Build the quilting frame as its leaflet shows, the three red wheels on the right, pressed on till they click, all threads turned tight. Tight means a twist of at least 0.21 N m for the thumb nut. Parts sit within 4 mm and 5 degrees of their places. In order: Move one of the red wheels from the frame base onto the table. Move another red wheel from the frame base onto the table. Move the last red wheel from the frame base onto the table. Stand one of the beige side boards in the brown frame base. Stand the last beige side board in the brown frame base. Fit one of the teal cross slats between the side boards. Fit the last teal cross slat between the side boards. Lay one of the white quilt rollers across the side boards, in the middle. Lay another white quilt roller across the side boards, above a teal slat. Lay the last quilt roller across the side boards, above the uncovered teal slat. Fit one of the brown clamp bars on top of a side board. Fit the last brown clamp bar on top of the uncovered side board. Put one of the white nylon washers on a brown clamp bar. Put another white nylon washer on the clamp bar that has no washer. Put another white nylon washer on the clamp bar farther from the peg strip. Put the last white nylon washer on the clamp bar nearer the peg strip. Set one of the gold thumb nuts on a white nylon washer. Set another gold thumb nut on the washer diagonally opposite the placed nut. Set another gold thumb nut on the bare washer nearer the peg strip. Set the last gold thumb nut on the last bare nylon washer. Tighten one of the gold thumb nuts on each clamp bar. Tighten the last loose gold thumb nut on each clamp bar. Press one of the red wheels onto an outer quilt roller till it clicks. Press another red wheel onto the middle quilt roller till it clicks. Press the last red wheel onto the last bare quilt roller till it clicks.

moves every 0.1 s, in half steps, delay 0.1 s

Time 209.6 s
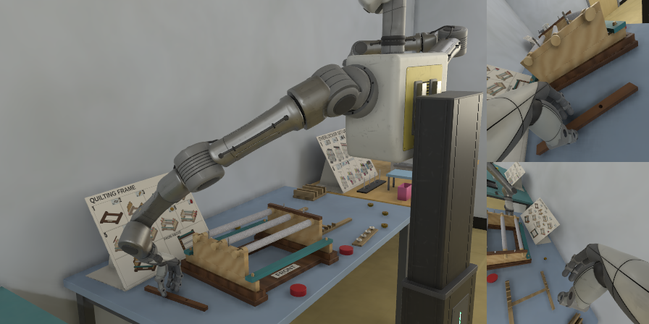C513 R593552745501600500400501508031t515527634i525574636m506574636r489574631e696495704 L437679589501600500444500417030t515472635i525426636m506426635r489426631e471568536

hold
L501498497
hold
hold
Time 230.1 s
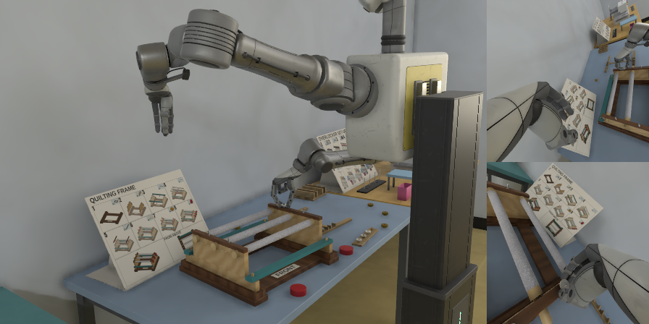C513 R534641684500600500403500526015t516533634i526565635m506563636r489546560e645592700 L442553592500600500509500400029t515472634i525427635m507427635r489427631e485493491

Rt500498500m500501500
Ri500501500m500502500
Rt499494500i500505500m500506500r500500501
Rt499491500i500507500m500512500r500498505
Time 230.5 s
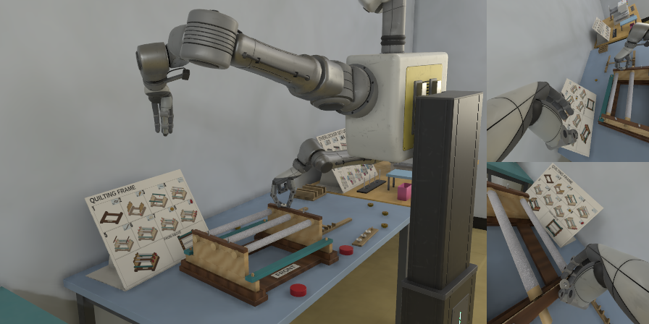C513 R534641684500600500403500526017t516533634i526567635m507564635r489546560e645592700 L442553592500600500509500400029t515472634i525427635m507427635r489427631e485493491

Rt499491500m500509500r500499506
R504496500t499495500m500507500r500499506
R502480499t500501500r500499506
R503462501t501504500m500501501
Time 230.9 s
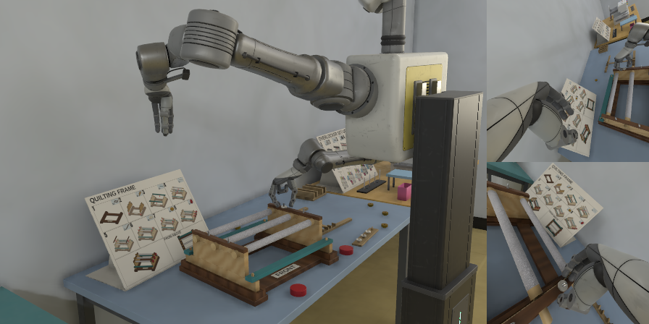C513 R535641684500600500403500526034t514524634i526573635m507575635r489544567e645592700 L442553592500600500509500400029t515472634i525427635m507427635r489427631e485493491

R514450512m500499500r500499503e505472528
R529452523498500501500m500498500e522464532
R557476537e556464525
R581506544e584468510
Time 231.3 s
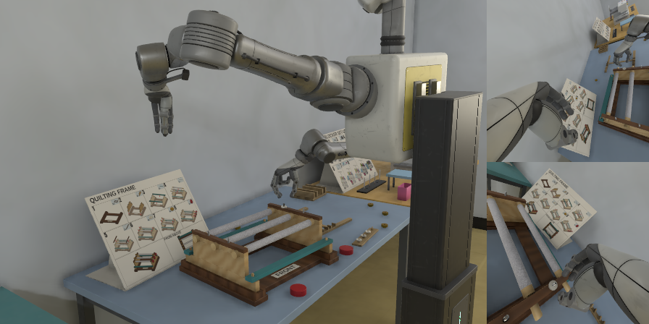C513 R537633686500600500403500526030t515528634i526574635m507574635r489543571e647587704 L442553592500600500509500400029t515472634i525427635m507427635r489427631e485493491

R599532535e598476496
R605546517
R605550502
R603550492
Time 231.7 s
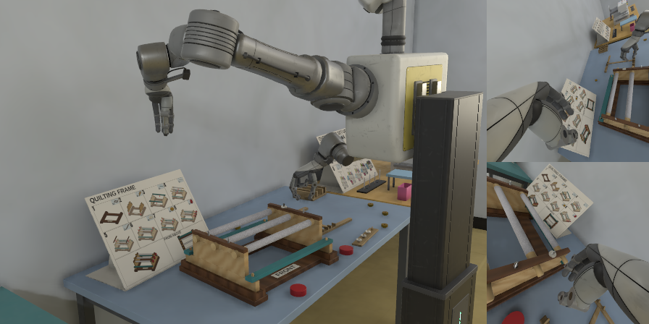C513 R558639693500600500403500526029t515528634i526574635m507573635r489543571e667582704 L442553593500600500509500400029t515472634i525427635m507427635r489427631e485493491

R604550485
R603550481
R604550480
R604550479
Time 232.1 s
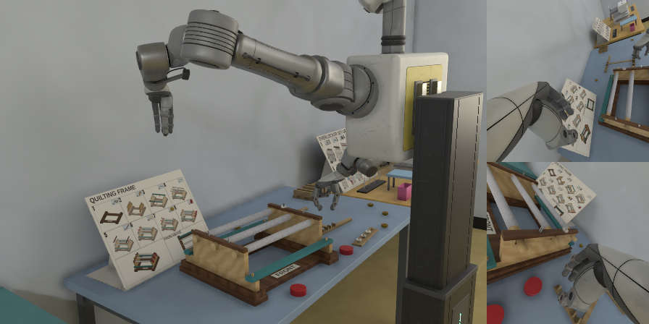C513 R576648691500600500403500526029t515528634i526574635m507573635r489543571e687580696 L442553592500600500509500400029t515472634i525427635m507427635r489427631e485493491

R603552477
R599554478
R589560480e556490447
R576564484e539500449
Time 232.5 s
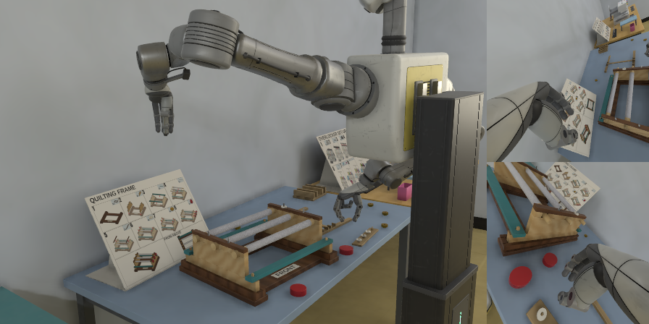C513 R600660686500600499403500526029t515528634i526574635m507573635r489543571e704576684 L442553593500600500509500400029t515472634i525427635m507427635r489427631e485493491

R546560490e518516460
R519548494e500524474
R504526498e494518490
Re497506497
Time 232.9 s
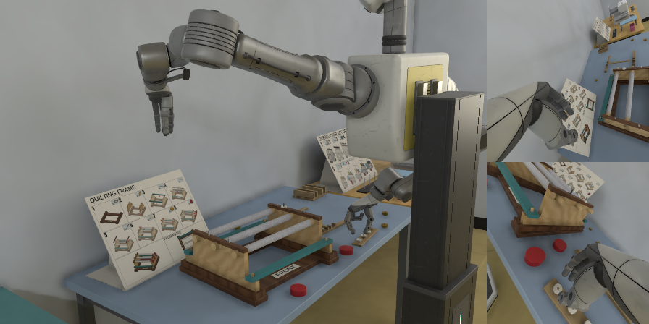C513 R608672684500600499403500526029t515528634i526574635m507573635r489543571e709578675 L442553593500600500509500400029t515472634i525427635m507427635r489427631e484493491

hold
hold
R502514499
R502528499
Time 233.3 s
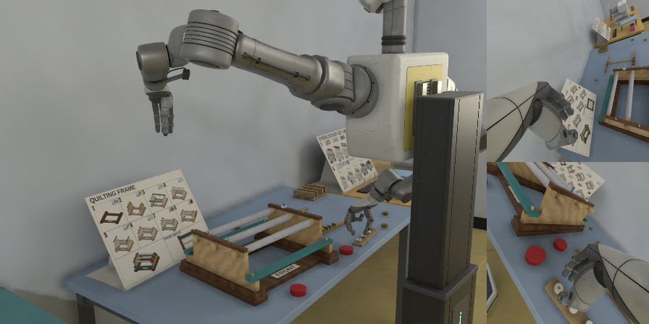C513 R608672685500600499403500526029t515528634i526574635m507573635r489543571e708579675 L442553593500600500509500400029t515472634i525427635m507427635r489427631e484493491

R500532500
R500530500
R500518500
R501506497
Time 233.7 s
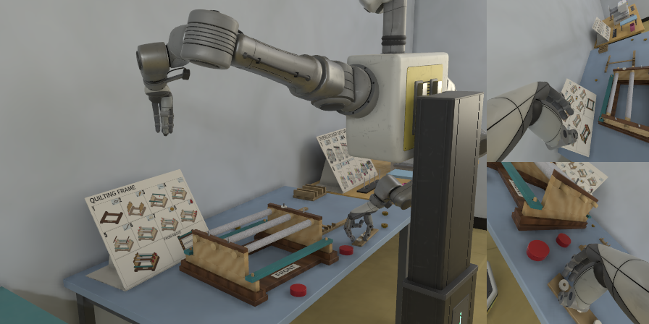C513 R608679685500600499403500526029t515528634i526574635m507573635r489543571e707583673 L442553593500600500509500400029t515472634i525427635m507427635r489427631e484493491

hold
hold
Ri500498500m500499500
Rt501504500i500495500m500495500
Ri500495500
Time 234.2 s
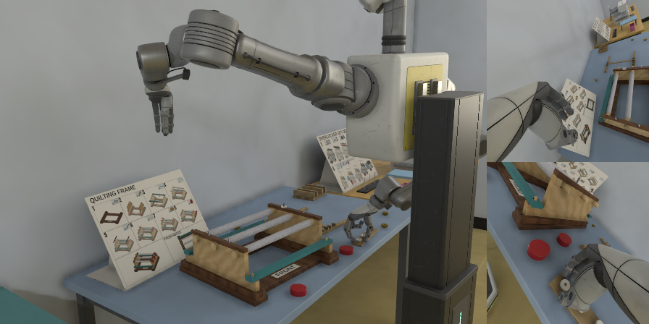C513 R607679684500600499403500526029t515528634i526573635m507573635r489543571e706584672 L442553593500600500509500400029t515472634i525427635m507427635r489427631e484493491

Ri500495500m500495500
Rt500503500i500494500m500495500
Rt500503500i500494500m500495500
Rt500503500i500494500m500495500
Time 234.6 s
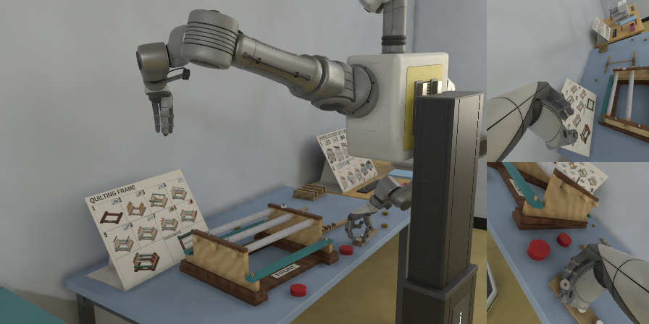C513 R607679684500600499403500526018t516532634i526567636m507567635r489543571e706584672 L442553593500600500509500400029t515472634i525427635m507427635r489427631e484493491

Rt500499500i499499499m500495500
Rt500501500i499497499m500499500
Rt501507499i499496499m500499499r500500499
Rt501512497i499494499m500498498r500500497
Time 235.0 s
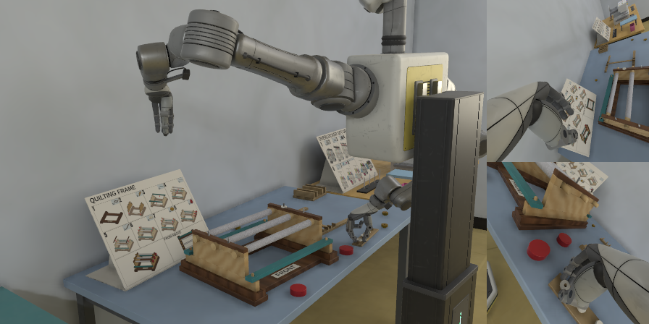C513 R607679684500600500403500526016t515531634i526564636m507562636r489543571e706584672 L442553593500600500509500400029t515472634i525427635m507427635r489427631e484493491

Rt501513496i499494498m500496498
R502496499t501512497r500500497
R503482501t501512497i499492498m500494498r500500497
R499462503t501511497r500500497
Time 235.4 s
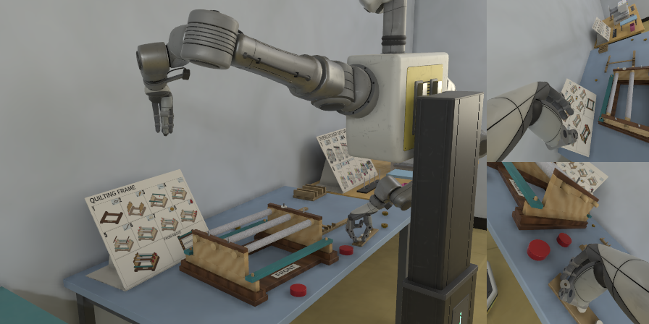C513 R607679684500600499403500526013t516534634i526563636m507563635r489543568e706583672 L442553593500600500509500400029t515472634i525427635m507427635r489427631e484493491

R483438511t501511497r500501497
R468422522t501512497r500501497
R449416528t501512497i498493497r500501497e475464569
R435418527t501512497r500501497e461472573
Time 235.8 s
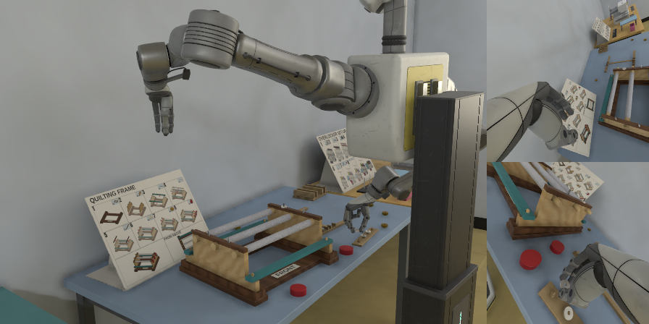C513 R604667687500600500403500526013t516534634i527563636m507563635r489544564e707577679 L442553592500600500509500400029t515472634i525427635m507427635r489427631e484493491

R424422521502496499500t501512497e449482569
R418428512500494500500t501512497r500501499e438490565
R412434502500492500500t501512497r500502499e430498561
R410438492500490500500t501513496
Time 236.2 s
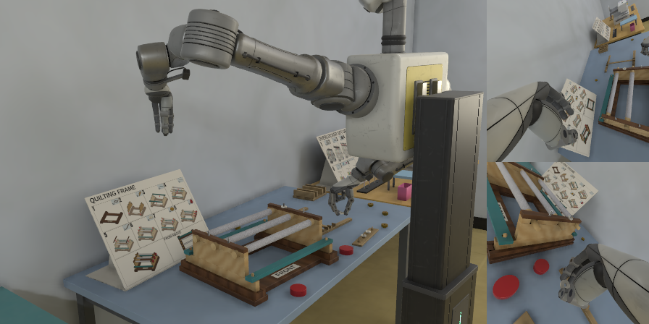C513 R589652691500600500403500524013t516534634i526562636m507562635r489545561e697573693 L442553593500600500509500400029t515472634i525427635m507427635r489427631e484493491

R408444482500488500500t501513496
R407448474500488500500t501512496
R406454466501488502500t501512497
R407458459501488502500t501512497
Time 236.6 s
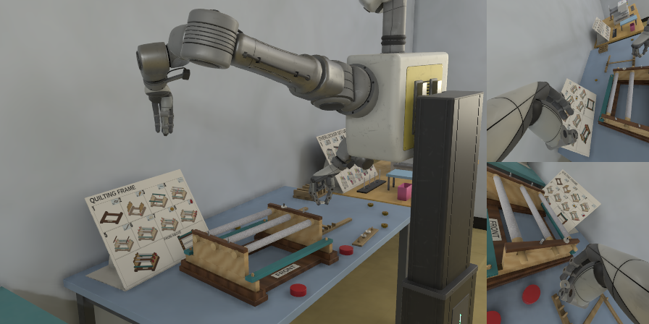C513 R569640688500600500401500516013t516534634i526563636m507562635r489547560e680576703 L442553593500600500509500400029t515472634i525427635m507427635r489427631e485493491

R409464449500488500500t501512497
R410466444498490501500t501513497e391526515
R413470441498490501500t501512497
R415472436500488500500t501512497
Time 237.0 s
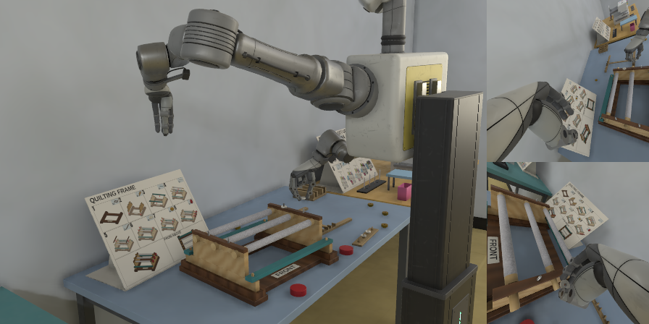C513 R550633678500600500400500508013t516534634i526563636m507562635r489547560e659582706 L442553593500600500509500400029t515472634i525427635m507427635r489427631e485493491

R418478432500488500500t501512496
R419480430501488502500t501512496
R422482426501488502500t501512496
R425482423499488503500t501512497e395510477
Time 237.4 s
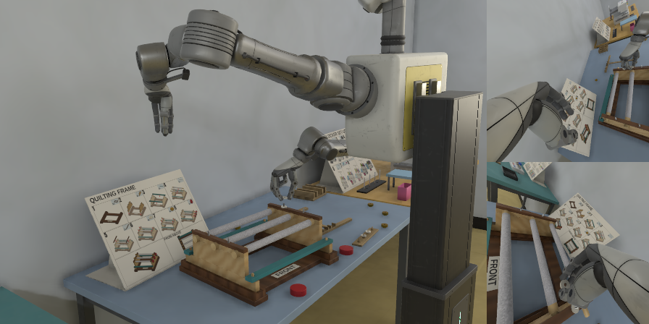C513 R532628664500600501400500500013t516534634i526563636m507562635r489547560e636587704 L442553592500600500509500400029t515472634i525427635m507427635r489427631e485493491

R428486421498490501500t501512497e400506472
R429488419498490501500t501512497
R429490417501488502500t501513497
R432492415501488502500t501513497
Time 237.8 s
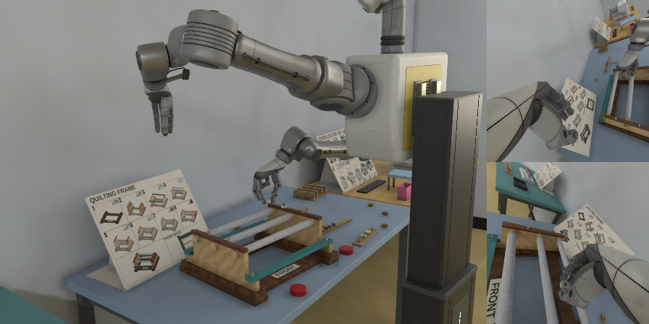C513 R516625648501600500400501492013t516534634i526562636m507562635r489547560e614589698 L442553592500600500509500400029t515472634i525427635m507427635r489427631e485493491

R434494415501490502500t501512497
R438496413499490503500t501512496
R440498412499488503500t501512496e421492444
R442502412499488503500t501512496e423488441
